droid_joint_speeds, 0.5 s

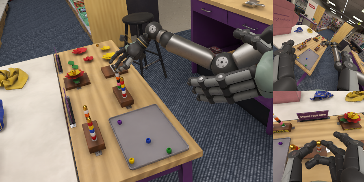R joints 56 -3 54 68 -25 -79 48, 811 -406 138, 76 27 -60, 35 -94 3, 11, tips 0 -14 144, 23 49 147, 0 14 147, -23 -22 98. L joints 31 61 18 144 -62 1 -136, 475 172 433, 70 -70 -15, -60 -69 41, 126, tips 0 76 145, 23 -74 147, 0 -74 147, -23 -74 147. Torso joints 713. Base. Camera 571 630 668, 14 -84 -53, -99 -8 -12

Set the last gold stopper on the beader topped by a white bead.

[-0.01, 0.00, 0.00, -0.01, 0.00, 0.01, -0.01, 1.00, 0.000, 0.000, 0.000, 0.000, 0.000, 0.000, 0.000, 0.000, 0.000, 0.000, 0.000, 0.000, 0.00, 0.00, 0.00, 0.00, 0.00, 0.00, 0.00, 0.00, 0.000, 0.000, 0.000, 0.000, 0.000, 0.000, 0.000, 0.000, 0.000, 0.000, 0.000, 0.000, 0.000, 0.000, 0.000, 0.000]
